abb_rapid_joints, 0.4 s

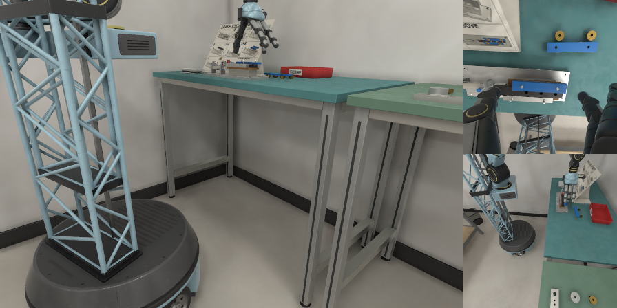R joints 41 26 23 113 -14 43 98, 610 -226 976, 2 0 -100, -31 -95 0, 152, tips 0 -89 176, 30 124 157, 0 87 178, -30 124 157. Torso joints 480. Base. Camera -510 -825 951, 80 49 -35, 53 -85 1
MoveAbsJ [41.4,25.6,23.1,112.6,-13.9,43.5,97.7], vmax, fine, tool0;
g_MoveTo 152.3;
Set_thumb [0.0,-89.3,176.4];
Set_index [30.3,124.5,157.1];
Set_middle [0.0,86.7,178.4];
Set_ring [-30.3,124.3,156.7];
Set_torso [480.2];
Set_base [0.0,0.0,0.0];

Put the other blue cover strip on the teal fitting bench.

MoveAbsJ [41.2,26.6,22.8,112.8,-14.1,42.7,97.6], vmax, fine, tool0;
Set_thumb [0.0,-89.6,175.9];
Set_index [30.3,124.3,157.7];
Set_middle [0.0,86.4,178.7];
Set_ring [-30.3,123.9,157.2];
Set_base [-0.1,0.0,0.0];
